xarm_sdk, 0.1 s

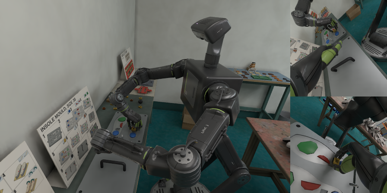R 367 -108 42, 0 0 -100, -97 24 0, 23, tips 14 24 125, 24 61 126, 6 63 126, -10 41 63, -22 39 57. L 464 184 82, 0 -1 -100, 21 98 -1, 0, tips 65 -95 79, 23 -80 105, 5 -84 111, -13 -78 106, -31 -68 91. Base. Camera 417 799 699, -10 -89 -44, -99 9 5
right.set_servo_cartesian([366.9, -107.9, 42.0, -179.9, -0.1, -103.8])
right.set_gripper_position(203)
right.move_thumb(14.4, 24.0, 125.0)
right.move_index(24.0, 60.7, 126.2)
right.move_middle(5.9, 63.3, 125.8)
right.move_ring(-9.9, 41.0, 62.9)
right.move_little(-21.5, 39.4, 56.6)
left.set_servo_cartesian([464.5, 183.5, 82.1, -179.6, 0.2, 167.8])
left.set_gripper_position(0)
left.move_thumb(64.5, -95.3, 79.4)
left.move_index(23.1, -80.5, 104.8)
left.move_middle(4.5, -83.9, 111.2)
left.move_ring(-13.4, -78.4, 105.8)
left.move_little(-31.5, -68.5, 91.2)
base.move(0.0, 0.0, 0.0)

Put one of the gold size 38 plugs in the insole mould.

right.set_servo_cartesian([363.5, -110.1, 39.1, -179.9, -0.2, -108.3])
right.set_gripper_position(72)
right.move_thumb(15.0, 28.9, 124.1)
right.move_index(23.5, 56.7, 125.2)
right.move_middle(5.8, 61.6, 125.3)
right.move_ring(-9.9, 41.1, 62.8)
right.move_little(-21.3, 39.3, 56.5)
left.set_servo_cartesian([464.4, 183.6, 82.1, -179.7, 0.2, 167.8])
left.move_thumb(65.1, -96.2, 79.3)
left.move_index(23.1, -79.9, 104.5)
left.move_middle(4.4, -84.6, 110.6)
left.move_ring(-13.4, -78.3, 105.8)
left.move_little(-31.5, -69.0, 90.9)
base.move(0.1, -0.1, 0.0)
